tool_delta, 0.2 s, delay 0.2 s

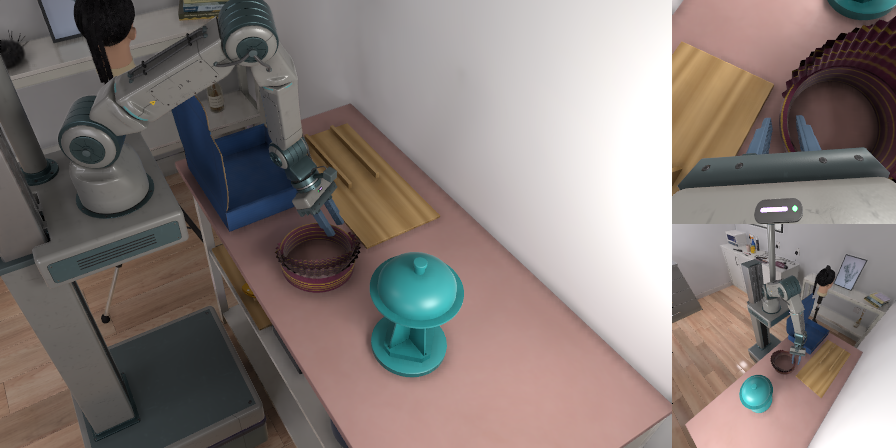R -8 1041 1042, 47 85 -26, -48 0 -88, 34. Base. Camera 1097, 0 70 71, 100 0 0

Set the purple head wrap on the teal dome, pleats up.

R496500511500500500500 B500500500
